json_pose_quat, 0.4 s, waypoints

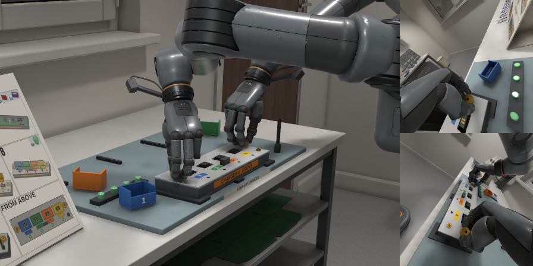R 475 -90 65, -1 1 -100, 23 97 0, 20, tips 17 31 123, 25 66 125, 6 68 124, -13 40 59. L 491 200 64, -1 0 -100, 72 -69 0, 20, tips 18 -28 124, 25 -65 125, 6 -64 125, -13 -42 58. Base. Camera -139 1297 476, 45 -85 -26, -88 -48 4
{"right": {"position": [0.475, -0.090, 0.065], "rotation": [0.005, -0.118, -0.993, -0.003], "gripper": 0.020, "thumb": [0.017, 0.031, 0.123], "index": [0.025, 0.066, 0.125], "middle": [0.006, 0.068, 0.124], "ring": [-0.013, 0.040, 0.059]}, "left": {"position": [0.491, 0.200, 0.064], "rotation": [0.001, -0.920, -0.392, 0.002], "gripper": 0.020, "thumb": [0.018, -0.028, 0.124], "index": [0.025, -0.065, 0.125], "middle": [0.006, -0.064, 0.125], "ring": [-0.013, -0.042, 0.058]}, "base": [0.000, 0.000, 0.000]}

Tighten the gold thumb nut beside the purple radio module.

{"right": {"position": [0.478, -0.091, 0.066], "rotation": [0.004, 0.217, -0.976, -0.002], "gripper": 0.024, "thumb": [0.016, 0.029, 0.123], "index": [0.025, 0.068, 0.125], "middle": [0.006, 0.071, 0.124], "ring": [-0.013, 0.041, 0.059]}, "left": {"position": [0.492, 0.200, 0.064], "rotation": [0.001, -0.737, -0.675, -0.001], "gripper": 0.026, "thumb": [0.017, -0.025, 0.124], "index": [0.025, -0.068, 0.125], "middle": [0.006, -0.067, 0.125], "ring": [-0.013, -0.041, 0.057]}}
